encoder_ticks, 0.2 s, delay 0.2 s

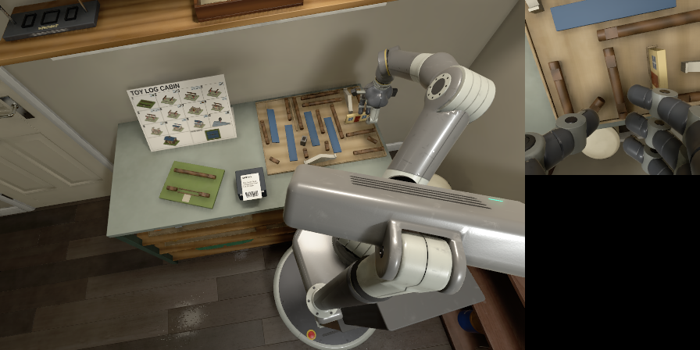R joints 56 41 34 94 -44 63 -7, 558 -303 153, -1 1 -100, 93 -36 -1, 26, tips 0 -26 176, 30 24 178, 0 24 178, -30 24 178. Torso joints 783. Base. Camera -70 266 1137, 45 -6 -89, -27 -96 -7
2684,2517,2436,3121,1544,2762,1964,26,0,-26,176,30,24,178,0,24,178,-30,24,178,783,0,0,2048

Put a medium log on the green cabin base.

2687,2571,2447,3123,1502,2711,1844,26,0,-26,176,30,23,178,0,23,178,-30,23,178,783,0,0,2048
